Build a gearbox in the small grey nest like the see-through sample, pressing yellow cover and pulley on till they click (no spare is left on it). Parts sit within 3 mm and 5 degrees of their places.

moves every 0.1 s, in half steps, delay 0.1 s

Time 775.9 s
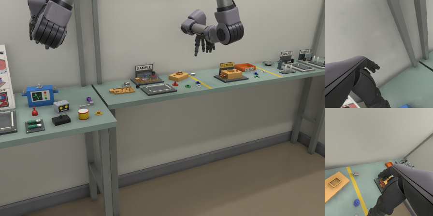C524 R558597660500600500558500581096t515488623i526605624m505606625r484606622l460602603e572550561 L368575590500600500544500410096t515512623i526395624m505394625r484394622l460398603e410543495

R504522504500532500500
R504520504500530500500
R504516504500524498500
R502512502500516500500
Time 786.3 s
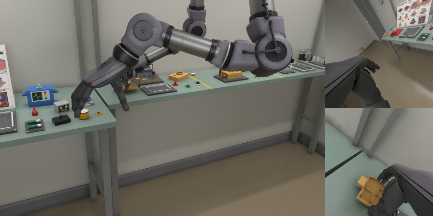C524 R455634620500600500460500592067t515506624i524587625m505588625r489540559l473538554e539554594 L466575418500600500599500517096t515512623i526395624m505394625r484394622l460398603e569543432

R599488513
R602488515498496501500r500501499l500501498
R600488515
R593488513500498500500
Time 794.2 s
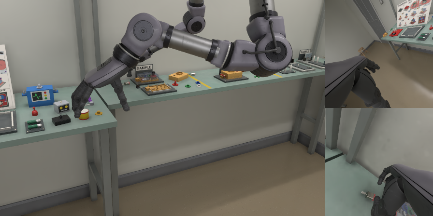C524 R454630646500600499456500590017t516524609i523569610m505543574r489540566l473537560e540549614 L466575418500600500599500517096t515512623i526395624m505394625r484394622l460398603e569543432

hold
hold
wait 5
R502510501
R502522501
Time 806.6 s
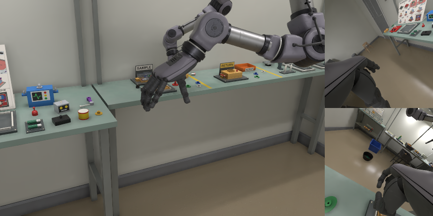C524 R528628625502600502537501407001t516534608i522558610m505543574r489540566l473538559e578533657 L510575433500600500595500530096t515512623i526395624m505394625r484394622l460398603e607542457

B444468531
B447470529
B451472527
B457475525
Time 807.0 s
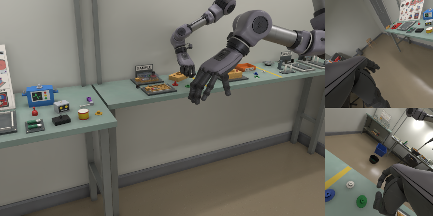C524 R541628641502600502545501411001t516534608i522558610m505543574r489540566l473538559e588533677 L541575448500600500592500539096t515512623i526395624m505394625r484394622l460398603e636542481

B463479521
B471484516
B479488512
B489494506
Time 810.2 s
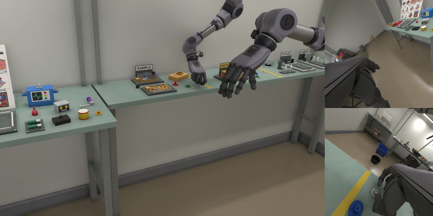C524 R556641646500600500544500410009t516530608i522563610m505543574r489540566l473538559e601539684 L561575459500600500590500545096t515512623i526395624m505394625r484394622l460398603e656543502

R500508500
Ri500495500
Ri500495500
Rt500502500i500495500
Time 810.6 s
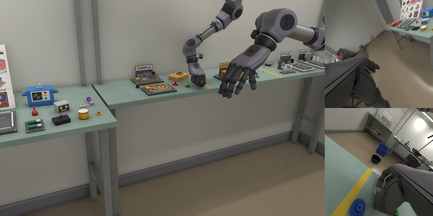C524 R556643646500600500544500410001t516535608i522558610m505543574r489540566l473538559e600541682 L561575459500600500590500545096t515512623i526395624m505394625r484394622l460398603e656543502

Rt500499499i500499499m500500499
Rt501502498i500498497m500500497r500500497l500500497
hold
Rt501505499i500496499m500500497r500500497
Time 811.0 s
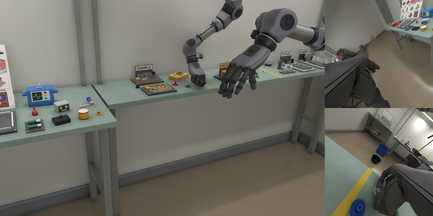C524 R556643646500600500544500410000t516534607i522556609m505543572r489540564l473538558e600540682 L561575459500600500590500545096t515512623i526395624m505394625r484394622l460398603e656543502

Rm500500497r500500497l500500498
Rm500500497l500500498
R498492500i500496498m500500497r500500497l500500498
R496482498500502500500m500500497r500501497l500500498
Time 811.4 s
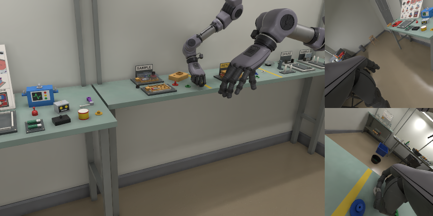C524 R556643646500600500544500410000t516535608i522556610m505543569r489540561l473538555e600540682 L561575459500600500590500545096t515512623i526395624m505394625r484394622l460398603e656543502

R488480496498514500500
R476482492498530500500m500500497l500501498
R460486487500544500500
R448488483498556500500
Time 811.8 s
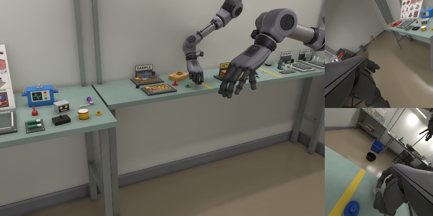C524 R552639645500600500529500404000t515535608i522556610m505544565r488541558l473538553e600538685 L561575459500600500590500545096t515512623i526395624m505394625r484394622l460398603e656543502

R444488479498562502500
R444488481500564502500
R444488479498564502500
R444488479498564502500
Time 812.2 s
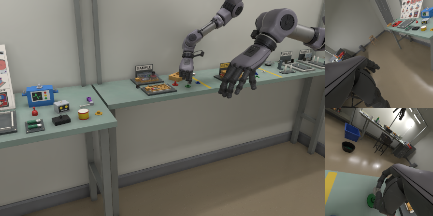C524 R540636641500600499483499401000t515535608i522556610m505544564r488541558l473539552e601537686 L561575459500600500590500545096t515512623i526395624m505394625r484394622l460398603e656543502

R442488479498566502500
R442488479500566502500
R444488479500564502500
R442486479500564502500
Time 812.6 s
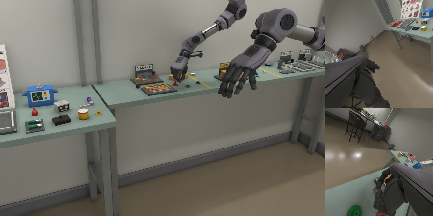C524 R527633637499600498438498421000t515535608i522556610m505544564r488541558l473539552e605540680 L561575459500600500590500545096t515512623i526395624m505394625r484394622l460398603e656543502

R442488479500566502500
R442488479500566502500
R442488477500566502500
R442488477502564502500
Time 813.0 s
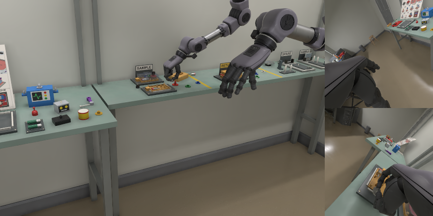C524 R515630632498600498408497460000t515535608i522556610m505544564r488541558l473539552e607546666 L561575459500600500589500545096t515512623i526395624m505394625r484394622l460398603e656543502

R442488477502564502500
R444488479500562502500
R456494483500554502500
R466500488502544502500
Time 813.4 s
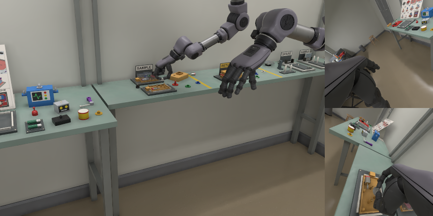C524 R503628628496600499400496506000t515535608i522556610m505544564r488541558l473539552e602551652 L561575459500600500589500545096t515512623i526395624m505394625r484394622l460398603e656543502

R478510492502528500500
R486516496500512500500
R492518498500504500500
R498516498
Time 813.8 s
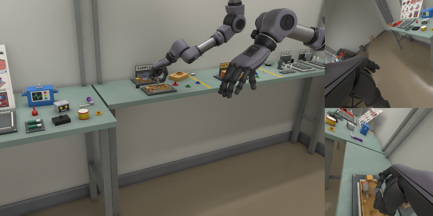C524 R498630626496600500403496523000t515535608i522556610m505544564r488541558l473539552e596553645 L561575459500600500590500545096t515512623i526395624m505394625r484394622l460398603e656543502

R500510500
R502506502
hold
hold
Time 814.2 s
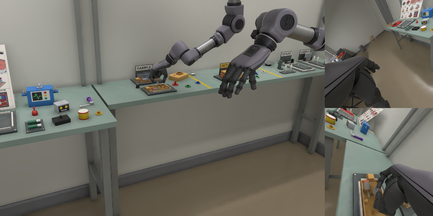C524 R498632626496600500403496523000t515535608i522556610m505544564r488541558l473539552e595553644 L561575459500600500590500545096t515512623i526395624m505394625r484394622l460398603e656543502

hold
R500500500
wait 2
R498504500500502500500
R498508500
R498508500
R500508500
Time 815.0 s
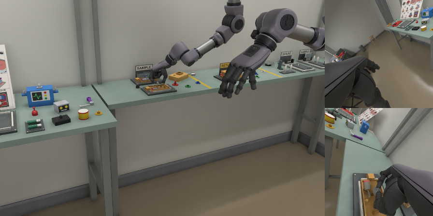C524 R498633626496600500403496524000t515535608i522556610m505544564r488541558l473539552e594553644 L561575459500600500590500545096t515512623i526395624m505394625r484394622l460398603e656543502

R500506500
R500504500
R500506500
R500506500
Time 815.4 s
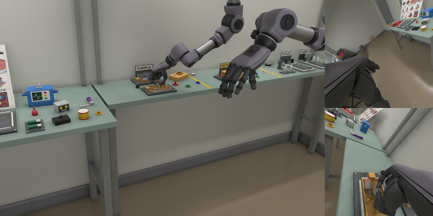C524 R498635626496600500403496524000t515535608i522556610m505544564r488541558l473539552e594553644 L561575459500600500590500545096t515512623i526395624m505394625r484394622l460398603e656543502

hold
hold
hold
R500506500
R500510500
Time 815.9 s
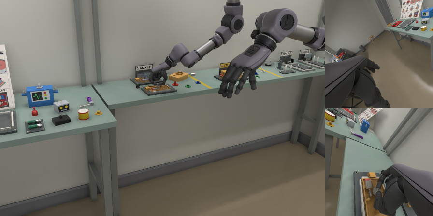C524 R498635626496600500403496524000t515535608i522556610m505544564r488541558l473539552e593553644 L561575459500600500590500545096t515512623i526395624m505394625r484394622l460398603e656543502

R500510500
R500510500
R500508500
hold
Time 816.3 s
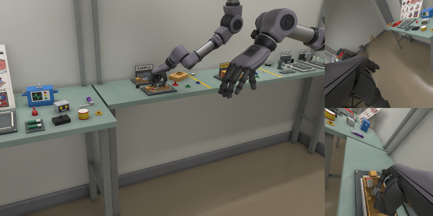C524 R498638626496600500403496524000t515535608i522556610m505544564r488541558l473539552e592554644 L561575459500600500590500545096t515512623i526395624m505394625r484394622l460398603e656543502

R500502500
hold
hold
Rt500502499i500497498m500501500r500501499l500501500
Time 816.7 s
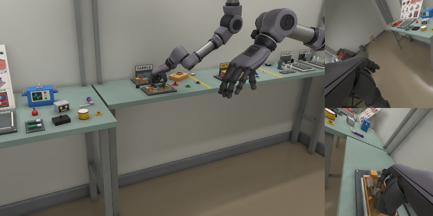C524 R498638626496600500403496524000t515535608i522556610m505544564r488541558l473539552e592554643 L561575459500600500590500545096t515512623i526395624m505394625r484394622l460398603e656543502

R500498500t500501500i500499500r500501500
Rt500499500i500501500m500499500r500499500l500499500
Rm500499500r500499501l500499500
Rt500499500i500501500
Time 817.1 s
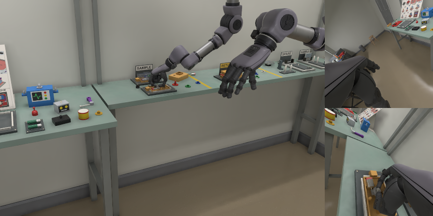C524 R498638626496600500403496524001t515534608i522557610m505544564r488541558l473539552e592554643 L561575459500600500590500545096t515512623i526395624m505394625r484394622l460398603e656543502

Rt500499500i500501500
Rt500497500i500503500
Rt500497500
Ri500503500m500500503r500500502l500500502
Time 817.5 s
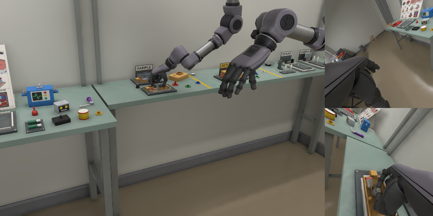C524 R498638626496600500403496524004t515532608i522559610m505543564r488541558l473539552e592554643 L561575459500600500590500545096t515512623i526395624m505394625r484394622l460398603e656543502

R500498500m500500506r500499505l500499504
R500486500m500500506r500499506l500499505
R506472502m500500506l500499505
R524458514500506500500r500500503l500500503
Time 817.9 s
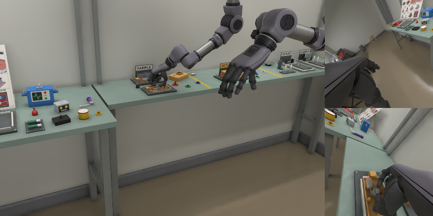C524 R498636626496600500403496524006t515531608i522561610m505543570r489540564l473538557e592554644 L561575459500600500590500545096t515512623i526395624m505394625r484394622l460398603e656543502

R546454529500512500500i500502500m500500503
R571470543500518498500t500499500l500500501
R589486555500522498500
R595496559500524498500
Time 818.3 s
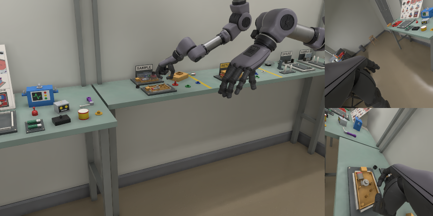C524 R510628634497600500406497534008t515530608i522563610m505543574r489540566l473537559e604551648 L561575459500600500590500545096t515512623i526395624m505394625r484394622l460398603e656543502

R595498557500524498500
R593498557500524498500
R595498559500524498500
R593498559500524498500
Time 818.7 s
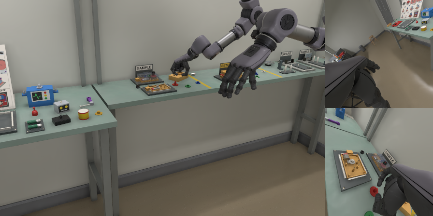C524 R531627647498600500414498551008t515530608i522563610m505543574r489540566l473537560e620543656 L561575459500600500590500545096t515512623i526395624m505394625r484394622l460398603e656543502

R593498557498524498500
R581496549498522498500
R571498543500518498500
R552502533502512498500
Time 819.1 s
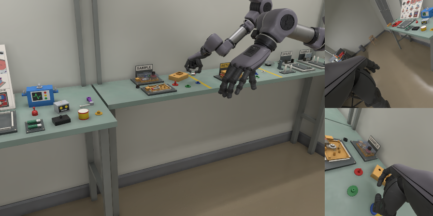C524 R550626658499600500424500565008t515530608i522563610m505543574r489540566l473537560e633534663 L561575459500600500590500545096t515512623i526395624m505394625r484394622l460398603e656543502

R536506523500510498500
R520510512
R508514504
R502510502
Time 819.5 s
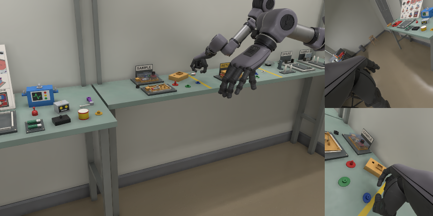C524 R558628663500600500428500569008t515530608i522563610m505543574r489540566l473537560e636530665 L561575459500600500590500545096t515512623i526395624m505394625r484394622l460398603e656543502

R500506500
hold
hold
hold
hold
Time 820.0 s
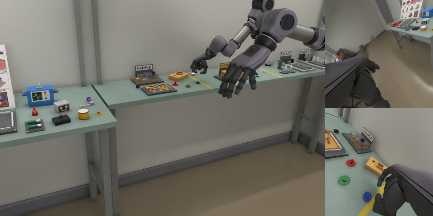C524 R558629663500600500428500569008t515530608i522563610m505543574r489540566l473537560e636530665 L561575459500600500590500545096t515512623i526395624m505394625r484394622l460398603e656543502

hold
R498510498
R498524498
R498540498
R500552498
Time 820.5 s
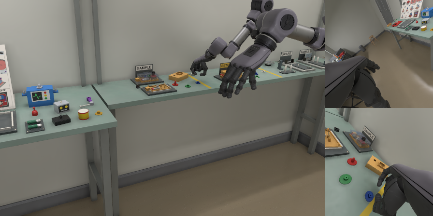C524 R557633662500600500428500569008t515530608i522563610m505543574r489540566l473537560e635532665 L561575459500600500590500545096t515512623i526395624m505394625r484394622l460398603e656543502

R500548498
R500536498t501503500i500498499
R500520500t501506500i500494499
R500508500
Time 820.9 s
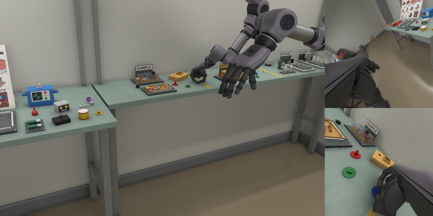C524 R557642662500600500428500569006t515531608i522562610m505543574r489540566l473537560e629536663 L561575459500600500590500545096t515512623i526395624m505394625r484394622l460398603e656543502

Ri500495500
Ri500496500
R500500500t500499499i500499499
Rt500501498i500498498m500500497r500500498l500500498
